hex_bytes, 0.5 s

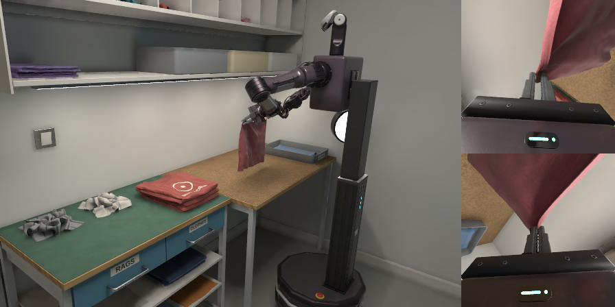R 253 365 2152, -68 53 50, -72 -59 -35, 2. L 92 365 1936, -68 53 51, 43 85 -32, 10. Base. Camera 1517, 1 28 96, 100 -3 0

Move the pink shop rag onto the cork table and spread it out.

9236B76E88067FC819FD07D59B76F8800800800F01800800800
